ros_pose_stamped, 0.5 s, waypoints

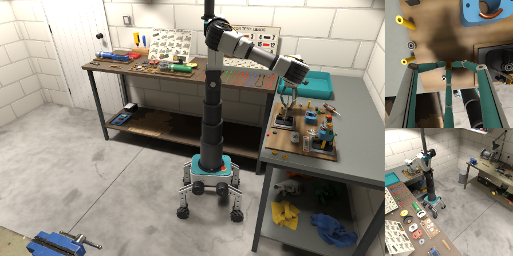R 488 21 879, 9 -3 -100, -80 -60 -5, 15, tips 0 -15 199, 12 8 199, -11 6 198. Base. Camera 22 -1445 1658, -9 83 -54, 100 9 -2
pose: {position: {x: 0.4882, y: 0.0210, z: 0.8793}, orientation: {x: -0.894, y: 0.445, z: -0.045, w: 0.006}}
gripper: {position: 0.0154}
thumb: {thumb_x: 0.0000, thumb_y: -0.0155, thumb_z: 0.1989}
index: {index_x: 0.0118, index_y: 0.0082, index_z: 0.1993}
middle: {middle_x: -0.0110, middle_y: 0.0058, middle_z: 0.1984}
base: {forward: 0.0000, left: 0.0000, turn_left: 0.000}

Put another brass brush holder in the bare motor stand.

pose: {position: {x: 0.4809, y: -0.0239, z: 0.9936}, orientation: {x: -0.622, y: 0.783, z: -0.015, w: 0.007}}
gripper: {position: 0.0005}
thumb: {thumb_x: 0.0000, thumb_y: -0.0075, thumb_z: 0.1969}
index: {index_x: 0.0019, index_y: -0.0008, index_z: 0.1953}
middle: {middle_x: -0.0029, middle_y: 0.0027, middle_z: 0.1954}
base: {forward: 0.0002, left: -0.0001, turn_left: 0.000}
